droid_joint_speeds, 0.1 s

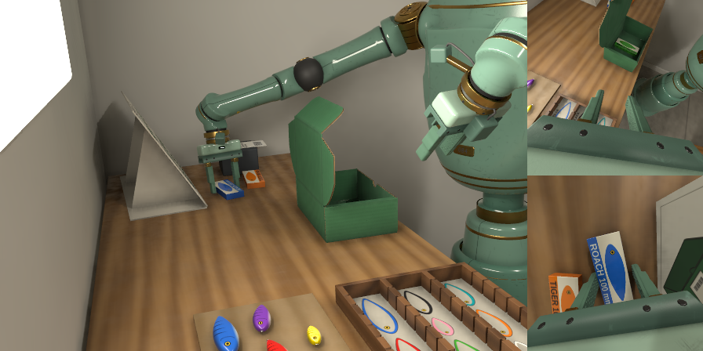R joints 67 40 -59 39 108 -95 -63, 573 -437 16, 2 20 -98, 99 -11 0, 58. L joints 71 53 -51 82 146 -110 -32, 520 261 234, -5 -66 -75, -100 7 0, 40. Torso joints 339. Base. Camera 1182 882 466, -46 -84 -28, -86 50 -7

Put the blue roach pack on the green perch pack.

[0.00, 0.00, 0.00, -0.01, 0.00, -0.01, -0.01, 0.68, 0.00, 0.00, 0.00, 0.00, 0.00, 0.00, 0.00, 0.64, 0.000, 0.000, 0.000, 0.00]
